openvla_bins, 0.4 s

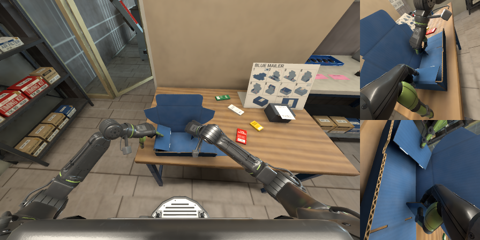R 80 80 697, 25 29 92, -81 -45 37, 0, tips 17 37 105, 19 51 108, 6 45 62, -11 43 56, -22 42 51. L -141 107 622, 10 58 81, -84 48 -24, 70, tips 15 12 123, 16 -102 125, 6 -44 75, -10 -40 66, -22 -39 60. Base. Head 0 50. Camera 624, 0 -64 -77

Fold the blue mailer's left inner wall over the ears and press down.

128 128 128 128 128 128 0 128 128 128 128 128 128 128 128 128 128 128 128 128 128 128 134 139 121 133 82 70 186 128 128 128 128 128 128 128 128 128 128 128 128 128 128 128 128 128 128 128 128
